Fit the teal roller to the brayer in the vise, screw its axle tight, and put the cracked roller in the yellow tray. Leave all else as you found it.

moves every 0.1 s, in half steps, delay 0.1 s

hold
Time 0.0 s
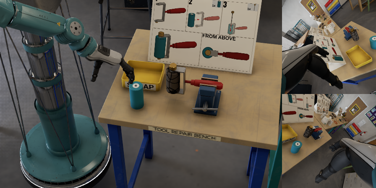C544 R468744523500600500600500497096t515488623i521606624m504606625e391651500 L468738624500600500400500503096t515512623i521394624m504394625e413723683

Le510498506
Le526494516
Le534490521
hold
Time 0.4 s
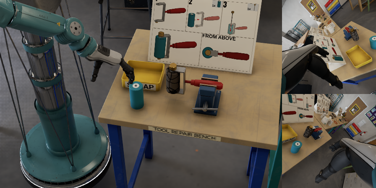C544 R468744523500600500600500497096t515488623i521606624m504606625e391651500 L468738624500600500400500503096t515512623i521394624m504394625e417722685

hold
hold
B501499500
B504490500
B510476499
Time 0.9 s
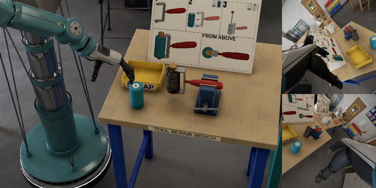C544 R468744522500600500600500497096t515488623i521606624m504606625e392651498 L468738624500600500400500503096t515512623i521394624m504394625e418721684

B515463498
B518456498
B519455499
B517462499
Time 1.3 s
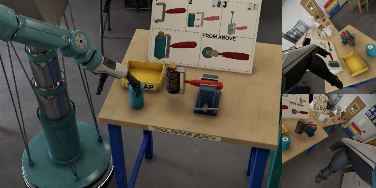C544 R475744502500600500600500497096t515488623i521606624m504606625e398651480 L475738603500600500400500503096t515512623i521394624m504394625e426721666

B511474499
hold
hold
hold
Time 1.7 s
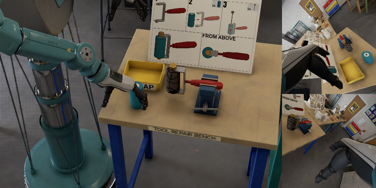C544 R477744495500600500600500497096t515488623i521606624m504606625e401651473 L478738597500600500400500503096t515512623i521394624m504394625e428721659

hold
hold
hold
hold
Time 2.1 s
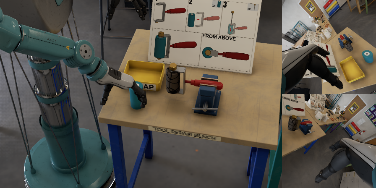C544 R477744496500600500600500497096t515488623i521606624m504606625e400651474 L478738597500600500400500503096t515512623i521394624m504394625e428721660

hold
hold
hold
hold
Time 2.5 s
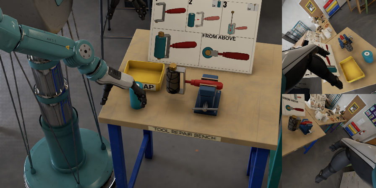C544 R477744496500600500600500497096t515488623i521606624m504606625e400651474 L478738598500600500400500503096t515512623i521394624m504394625e428721660

R500502500 L500502500
R499510502e498514499 L499510502e519504511
R500524500e498526499 L500524500e525516513
R502536501e500536500 L500536500e515532507
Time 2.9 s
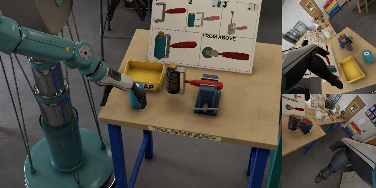C544 R477747496500600500600500497096t515488623i521606624m504606625e400654474 L478740598500600500400500503096t515512623i521394624m504394625e431723661

R501546498e500546500 L500546500e502542501
R500554500e498556499 L500554500e498546503
R500552500e500554500 L500552500e499546502
R500546500e503544499 L500546500e500546500
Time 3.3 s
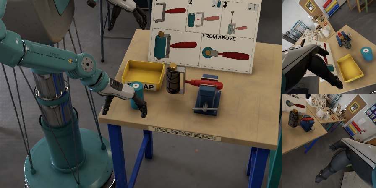C544 R477756496500600500600500497096t515488623i521606624m504606625e400662474 L478750598500600500400500503096t515512623i521394624m504394625e431730662

R500542500e504538500 L500542500e501544498
R500542500e504538500 L500542500e501544498
R500542500e504540500 L500544500e503544499
R500544500e504540500 L500544500e503544499
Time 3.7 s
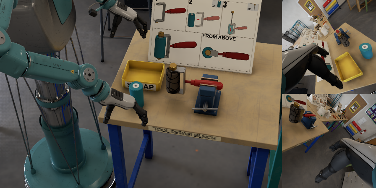C544 R477766496500600500600500497096t515488623i521606624m504606625e401673474 L478760598500600500400500503096t515512623i521394624m504394625e431742662

R500540500e507534500 L500540500e503544499
R500544500e505538499 L500542500e501544498
R500544500e504538500 L500544500e503544499
R500544500e504538500 L500544500e503544499
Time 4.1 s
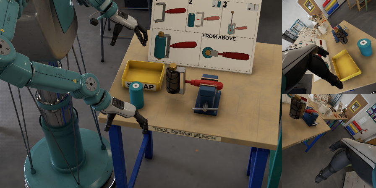C544 R477776496500600500600500497096t515488623i521606624m504606625e402681473 L478769598500600500400500503096t515512623i521394624m504394625e431751662

R502540501e505536499 L500542500e503544499
R500540500e505536499 L500540500e504544498
R500542500e507536500 L500540500e504544498
R500538500e507530500 L500536500e505544496
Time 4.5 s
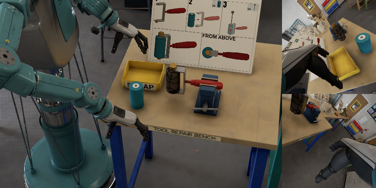C544 R477783496500600500600500497096t515488623i521606624m504606625e403687473 L478777598500600500400500503096t515512623i521394624m504394625e432758662

R500528500e506520501 L500528500e509540494
Re502510501 L500514500e508524495
hold
L500500500
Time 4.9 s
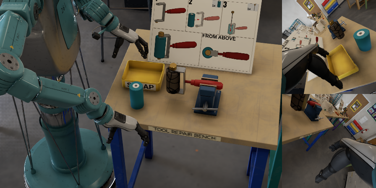C544 R477788496500600500600500497096t515488623i521606624m504606625e404692474 L478782597500600500400500503096t515512623i521394624m504394625e433766661

hold
R500504500
hold
hold
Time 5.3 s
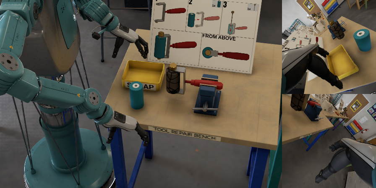C544 R477788496500600500600500497096t515488623i521606624m504606625e404692473 L478782597500600500400500503096t515512623i521394624m504394625e433766661

hold
Ri501500500m501500500
Ri502500500m502500500
Ri502500500
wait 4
R512492519500502500500t500502501i501494501m500497500 L502498489504516493500t500498501i500502501m500503500
R524482541500504500500t500508501i501489501m500492500 L502496478508534486500t500492501i500508501m500508500
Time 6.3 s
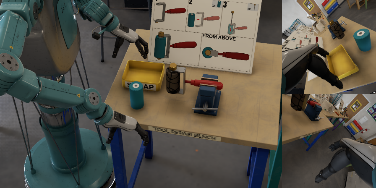C544 R477788496500600500600500497096t515488623i523606624m506606625e404692473 L478782598500600500400500503096t515512623i521394624m504394625e433766661

R535472561500506500500t500512501i500486501m500488500 L503492469511548481500t500489501i500511501m500512500
R543468575500506500500t500513501i500488500m500488500 L505490465515558476500t500488500i500513500m500512500
R546466582500506500500i500489500m500488500 L504490463514562473500t500491500i500507500m500506500
R548464583500506500500i500489500m500488500 L504490463514564473500t500492501i500504501m500503500
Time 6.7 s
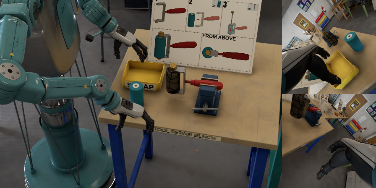C544 R484783508500600500600500493079t515499625i524591626m506595625e404703474 L479780592514599506407511535080t515501624i521406626m504405625e438764664

R549464581500506500500t500503498i500489500m500488500 L504490463516564474500t500497500i500502500m500502500e546474528
R549464581500506500500t500507499i500489500m501488500 L504492463515564476500t500496500i500501500m500501500e549470527
R547466580500508500500t500510500i500495500m501490500 L506492464515564476500t500487500i500508500m500504500e547468526
R546464582500508500500t500511500i500496500m500495500 L505492465515564476500t499500500i500500499m500502500e546464524
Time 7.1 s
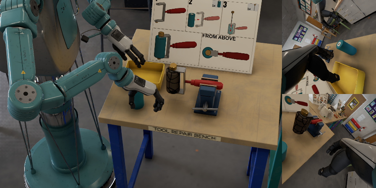C544 R494775525500600500599500488057t515506624i524577626m506580625e414726481 L480778584536593505436520575069t516494625i521411626m504409625e447759669

R546464582498508499500t500506500i500499500m500499500 L505490465514564473500t500496500i500503500m500503500e549458520
R546466582498506499500t500506499i500495499m500496499 L506492466514564473500t500506500i500498500
R549466581500506500500t500501500i500499500m500499500 L508492467515564476500
R549464581500508500500t500501500 L508490467515562476500
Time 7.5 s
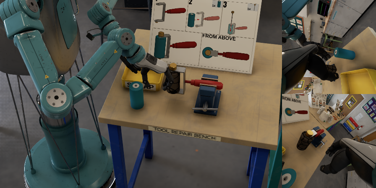C544 R505767545500600500598500483040t515517624i524572625m507573625e436740499 L482776575555583493487517598063t515491625i521413626m504412625e460748674

R547464580500508500500t500511499i499496499m500495499e584502577 L509490466515562476500
R544466578500506500500t500502500i500501500m500501500e575492574 L506492466515562476500
R536472564500504500500t500501500m500501500 L505492473511552481500
R526480546500504500500 L505492480508538486500
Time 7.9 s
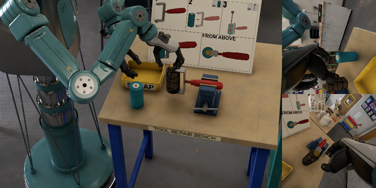C544 R514760560499600500598500478032t515523624i523570625m507571625e449740511 L484774568562575477528506596066t515493625i521413626m504412625e468737674

R513490524 L505496489504522493500
hold
R500500500
L500500500500500500500
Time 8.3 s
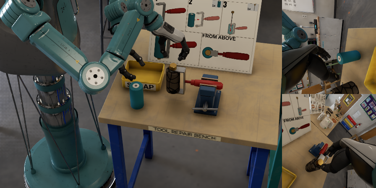C544 R518758566499600500597501476038t515520624i524573625m507573625e455739518 L485773565562572468545500589066t515493625i521413626m504412625e473729672

hold
L500500500
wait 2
R501518498501500498500t500501500i500499500
R503536499t501510498i500495499m500496499
R503542499t500502500i500498500m500498500
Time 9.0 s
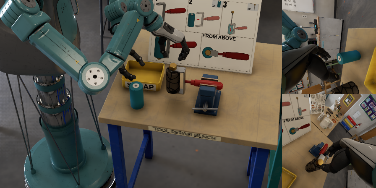C544 R518759566500600500597500476037t515520624i524573625m507573625e454739517 L485773565562572468545500589066t515493625i521413626m504412625e473729672

R501540498t500506499i500497499m500497499
R501534498t501515496i499492498m500493498
R500526500t499501501i500496501m500496501
R500514500t499494501i500493501m500493501
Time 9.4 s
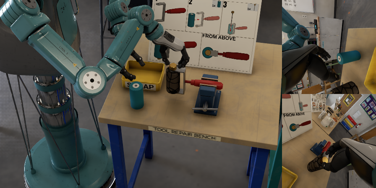C544 R518767566500600500597500476021t516530622i523565624m507567623e451743517 L485773565562572468545500589066t515493625i521413626m504412625e473729672

Rt500500501i500503501m500502501
Rt501504499i500502499m500502499
Rt501510499i500499499m500499499
Rt501510498m500496499
